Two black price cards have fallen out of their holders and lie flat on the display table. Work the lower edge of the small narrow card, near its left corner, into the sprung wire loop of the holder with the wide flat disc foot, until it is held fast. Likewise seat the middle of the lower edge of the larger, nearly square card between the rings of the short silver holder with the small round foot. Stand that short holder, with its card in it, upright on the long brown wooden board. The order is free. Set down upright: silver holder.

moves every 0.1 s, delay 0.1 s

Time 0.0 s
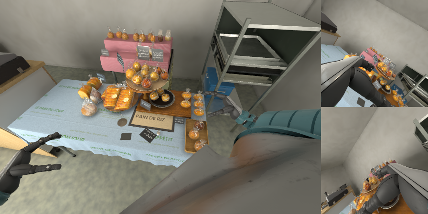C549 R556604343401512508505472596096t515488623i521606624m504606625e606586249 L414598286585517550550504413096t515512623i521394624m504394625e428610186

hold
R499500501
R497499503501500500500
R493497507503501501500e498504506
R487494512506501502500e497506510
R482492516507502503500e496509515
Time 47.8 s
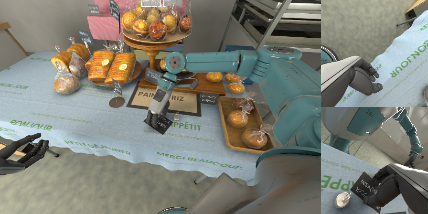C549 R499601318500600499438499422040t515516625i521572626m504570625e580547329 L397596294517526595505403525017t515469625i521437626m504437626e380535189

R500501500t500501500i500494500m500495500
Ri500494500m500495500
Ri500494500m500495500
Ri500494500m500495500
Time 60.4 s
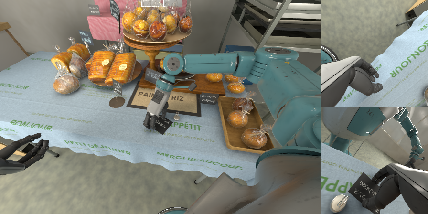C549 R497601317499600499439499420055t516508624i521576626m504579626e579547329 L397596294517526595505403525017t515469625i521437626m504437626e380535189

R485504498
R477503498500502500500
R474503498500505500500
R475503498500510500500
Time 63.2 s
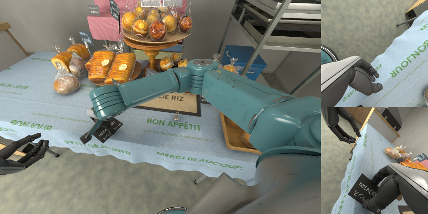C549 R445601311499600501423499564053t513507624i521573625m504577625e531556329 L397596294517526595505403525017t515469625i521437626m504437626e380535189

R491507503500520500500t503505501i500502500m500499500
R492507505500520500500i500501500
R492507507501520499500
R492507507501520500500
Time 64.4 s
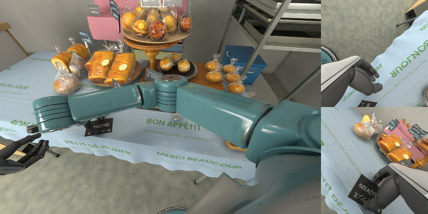C549 R437601314500600501499499600053t510508624i521573625m504578625e505561313 L396596294517526595505403525017t515469625i521437626m504437626e379535189

R494508487
R495509486500503499500
R496508486
R496508486499500500500
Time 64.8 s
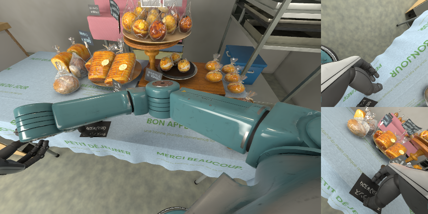C549 R435601310500600502507498600053t514511625i521577626m504580625e502561309 L397596294517526595505403525017t515469625i521437626m504437626e379535189

R497509488
R498509490
hold
hold
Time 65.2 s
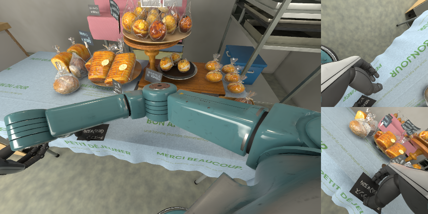C549 R434601307500600503508497600054t514513625i521580626m504582626e500561307 L396596294517526595505403525017t515469625i521437626m504437626e379535189

hold
R499506496t501509499i500488499m500492499e499494502
R499504496t502515498i500485498m500490499e499491503
Rt501512499i500490499m500493499
Rt500505500i500499500m500499500
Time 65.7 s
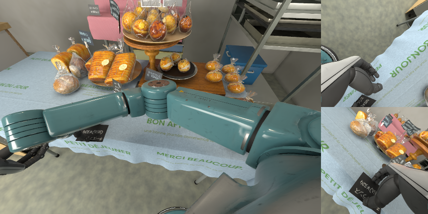C549 R434601306500600502507498600054t515511625i521579626m504581626e499559308 L397596294517526595505403525017t515469625i521437626m504437626e380535189

Rt500499500i500505500m500502500
R500504499t500498500i500505500m500503500
Ri500506500
Rm500502500
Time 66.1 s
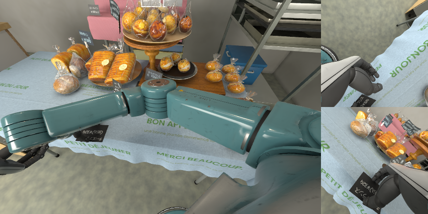C549 R434601306500600502507498600055t515512625i521581626m504583625e499559308 L397596294517526595505403525017t515469625i521437626m504437626e380535189

Rt500496500i500505499
R500502501m500502500
R500496501e499493502
R500487501t500495499i500498500e499483505
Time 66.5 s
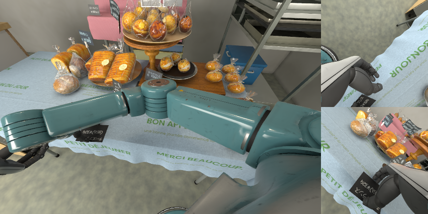C549 R434601306500600501507499600059t515511625i521586625m504583625e499558308 L397596294517526595505403525017t515469625i521437626m504437626e380535189

R501477504t500499499e499473508
R502473507500499500500t500501500e502469510
R506481507500495500500m500499500e508473513
R511491505501490500500m499500500e515479517
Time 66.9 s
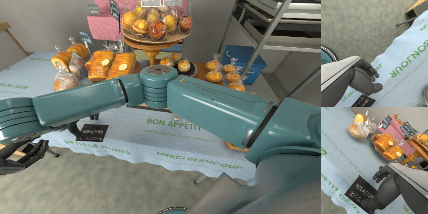C549 R435592308500600501506499600061t515509624i521584625m504585625e501546312 L397596294517526595505403525017t515469625i521437626m504437626e380535189

R515496504501485500500t500505500i500497500m500499500e521479521
R517496504500482501500t500502500i500498500m500498500e526477523
R519496504500481501500t500504500i500497500e529482522
R520496504501480500500t500499500i500500501e531489520
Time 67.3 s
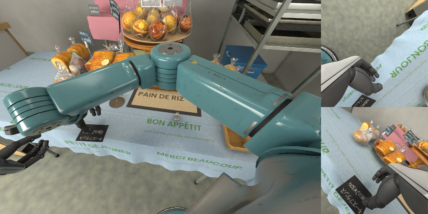C549 R440590309499600503487497599057t515512624i521582625m504584625e508540319 L397596294517526595504403525017t515469625i521437626m504437626e380535189

R519496505501480500500t500499500e532494519
R519496505501481501500t500499500m500499500e534495518
R519496505501481501500
R519495504501481501500i500499499m500499500 L501500500
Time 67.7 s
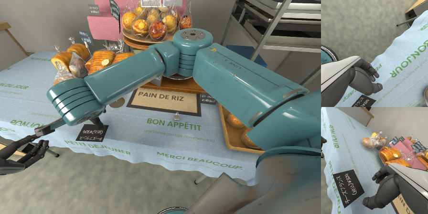C549 R449588312496600504456495590056t515511624i521583626m504583625e525535328 L397596294517526595504403525017t515469625i521437626m504437626e380535188

R519495505500481501500 L509502499
R519496505500481500500t500501500m500499500 L518506498
R519496505501480500500 L526508496
R518496504501480501500 L530510495
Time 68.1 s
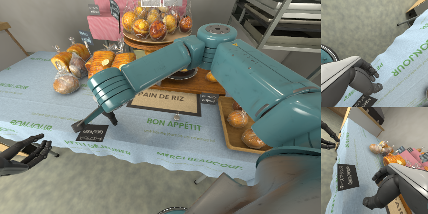C549 R457586313495600504433494574055t515512624i521581625m504582625e541535333 L402597293517526595505403525017t515469625i521437626m504437626e380537190

R519496505501481501500i500499500e541496504 L533510496
R519496505501481501500 L534510496
R519496505500481501500t500505500i500497500m500498500 L534509496499500500500
R520496505500481500500t500501500i500499500m500499500 L533508497
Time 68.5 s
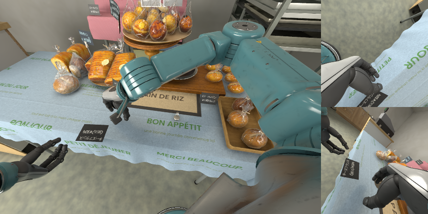C549 R465584315492600504415491552054t515512624i521581625m504581625e558534334 L415602291517526595505403526017t515469625i521437626m504437626e380541194

R521497505501481500500 L534506500
R522499504501480500500t500499500 L533504503
R523501504500480499500 L527501504
R524501503500481498500t500501500 L518501503
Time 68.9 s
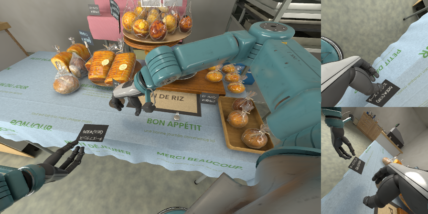C549 R474583317491600502404491525052t515514624i521580625m504580625e573534331 L429604292517527595505404526017t515469625i521437626m504437626e381545202

R524501503500481498500m500499500 L509500502
R524502503500480499500
R524502504500480499500i500499500
R524501503500480498500i500500501
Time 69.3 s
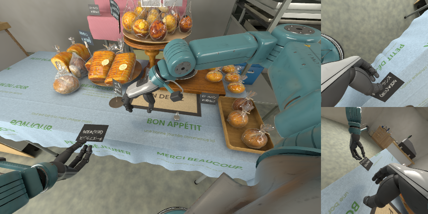C549 R484584318492600500400492498051t515514624i521580625m504580625e584535327 L432604292517527595505404526017t515469625i521437626m504437626e382546205

R524501503501480498500i500499500
R525502503501480499500
R525502503500480499500i500499500m500499500
R524501503500480498500e509499495
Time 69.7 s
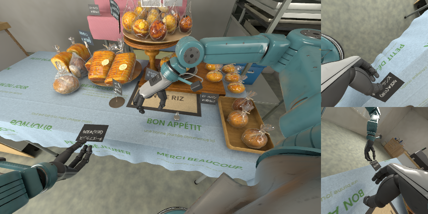C549 R494584320494600499405494470050t515514624i521579625m504579625e591537324 L432604292517527595505404526017t515469625i521437626m504437626e382546204

R524501503500480498500t500501500
R524501503500480499500
R524502503500480499500
R524502504501480498500i500499500
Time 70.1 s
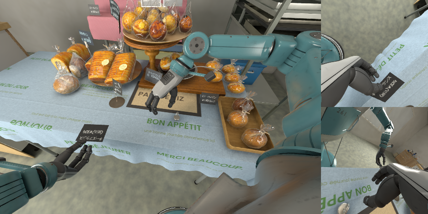C549 R505585321496600497417495444049t515515624i521579626m504579625e594537322 L432604292517527595505404526017t515469625i521437626m504437626e382546204

R524501504501480498500m500499500
R523501503501481498500
R519501502500485499500
R513501501500490499500
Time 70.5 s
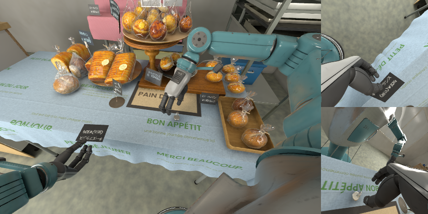C549 R515585322499600498436498423048t515515624i521578626m504578625e595537322 L432604292517527595505404526017t515469625i521437626m504437626e382546204

R506500501500495499500
hold
R500500500
R500500500500500500500
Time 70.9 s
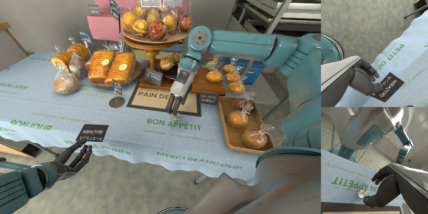C549 R517585322500600497441498419048t515515624i521578626m504578625e595537322 L432604292517527595505404526017t515469625i521437626m504437626e382546204

hold
hold
R500507500t500501500
R500514499501500500500t500502500i500499500m500499500
R501520498t500504500i500497500
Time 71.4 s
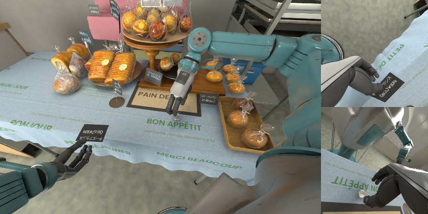C549 R517588322500600498441498419047t516516624i521578626m504578625e595538322 L432604292517527595505404526017t515469625i521437626m504437626e382546204

R501522498t500502500i500498500m500498500
R501524498501501501500t500503500i500498500
R500523499t500505499i500496499m500497499
R501518500t499500500i500499500m500499500e500500500
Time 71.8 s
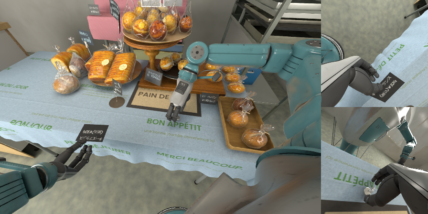C549 R517598322499600499440498420040t516520624i521574625m504575625e595541321 L432604292517527595505404526017t515469625i521437626m504437626e382546204

R500512500i500501500
R500506500
Rt500499500
hold
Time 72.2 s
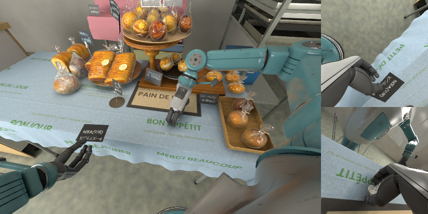C549 R517601322499600499440499420041t515519624i521575625m504575625e595540322 L432604292517527595505404526017t515469625i521437626m504437626e382546205

Rt500505500i500495500m500495500
hold
Ri500495500m500495500
Rt500504500i500495500m500495500
Rt500504500i500495500m500495500
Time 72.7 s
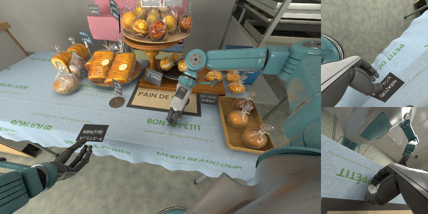C549 R517601322499600499440499420031t515523624i521569625m504569625e595540322 L432604292517527595505404526017t515469625i521437626m504437626e382546205

Rt500504500i500495500m500495500
Rt500505500i500495500m500495500
Rt500505500i500495500m500495500
Rt500505500i500495500m500495500
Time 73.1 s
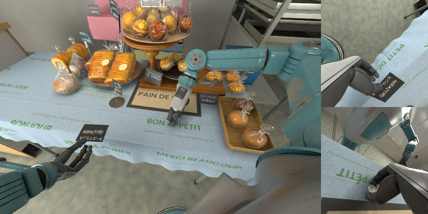C549 R517601322499600499440499420022t515526625i521563626m504563626e595540322 L432604292517527595505404526017t515469625i521437626m504437626e382546205

Rt500501500i500495500m500500499
Rt500505499i500498499m500499499
Rt501509498i500497499m500498499
Ri500497498
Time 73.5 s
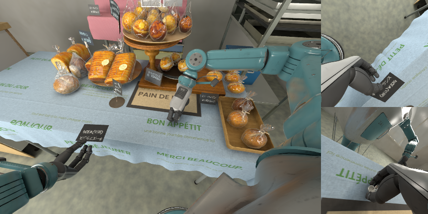C549 R517601322499600499440499420020t515527625i521561626m504562625e595540322 L432604292517527595505404526017t515469625i521437626m504437626e382546205

Ri500496498m500496499
hold
Ri500496499
hold
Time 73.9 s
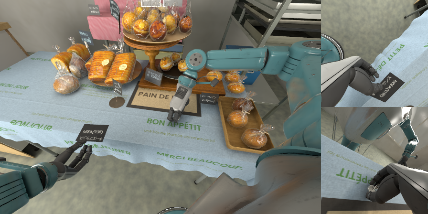C549 R517601322499600499440499420020t515527625i521561625m504562625e595540322 L432604292517527595505404526017t515469625i521437626m504437626e382546205

R499500500
R497496500500504500500
R494493500500509500500
R491493499500514500500
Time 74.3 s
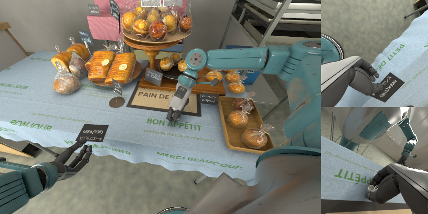C549 R516600322499600499436499423020t515527625i521561625m504562625e595540321 L432604292517527595505404526017t515469625i521437626m504437626e382546204

R489496499500518500500
R488498500499519500500
R487499500500519500500
R488499500500519500500
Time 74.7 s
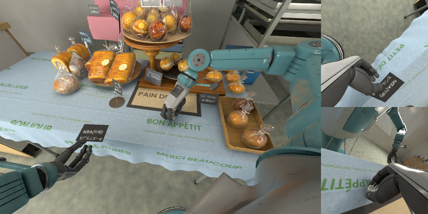C549 R511598322499600499418499443020t515527625i521561625m504562625e597540320 L432604292517527595505404526017t515469625i521437626m504437626e382546204

R488499499500519501500
R488500499500519501500
R488500500500519500500
R488500500500519500500
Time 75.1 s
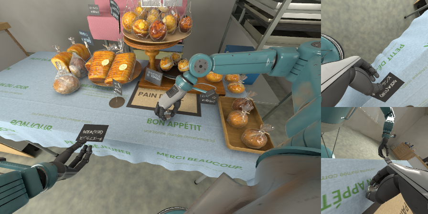C549 R506598321499600500405499468019t515527625i521561625m504562625e598540320 L432604292517527595505404526017t515469625i521437626m504437626e382546204

R488501500500519500500
R488502499500519500500
R488501499500519500500
R488501499500520500500
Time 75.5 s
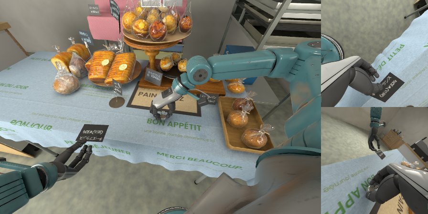C549 R501599321499600500400499495019t515527625i521561625m504562625e596540321 L432604292517527595505404526017t515469625i521437626m504437626e382546204

R489502500500519500500e491498506
R491505500500515500500
R493506500500510501500
R497505500500505500500
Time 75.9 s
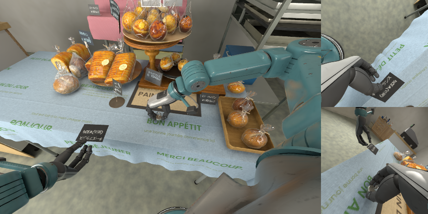C549 R497601321499600500401499516019t515527625i521561625m504562625e593540323 L432604292517527595505404526017t515469625i521437626m504437626e382546204

R499502500500502500500
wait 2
Rt500506498i499497499m500498499
Rt500502500i500499500m500499500
Rt500499500i500501500m500501500
Rt500499500i500501500m500501500
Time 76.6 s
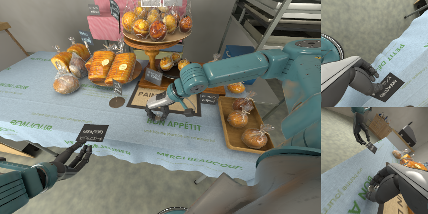C549 R497601321499600500402499518021t515526625i521562625m504562626e592540323 L432604292517527595505404526017t515469625i521437626m504437626e382546205

Rt500498500i500502500m500502500
Rt500497500i500503500m500503500
Rt500493500i500507500m500507500
Rt500488500i500511500m500511500
Rt500488500
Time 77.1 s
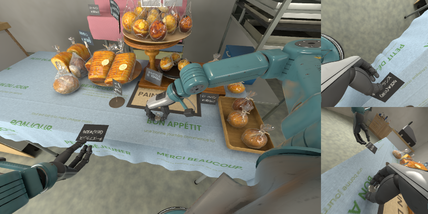C549 R497601321499600500402499518027t515525624i521566625m504567626e592541323 L432604292517527595505404526017t515469625i521437626m504437626e382546204

Rt500490500
hold
hold
R500499501t500499500m501500500
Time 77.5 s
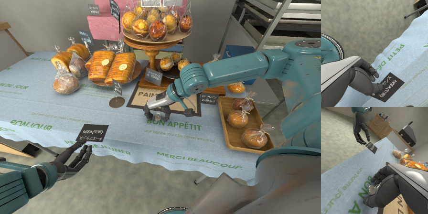C549 R497601321499600500402499518047t515513624i521575625m504575626e592541323 L432604292517527595505404526017t515469625i521437626m504437626e382546204

R500490501t500502500
R500478501500500501500t500508500i500497500m500498500
R501468505501501503500t500512499i500494499m500496499
R502466511502503506500t500502500i499500500m500499500
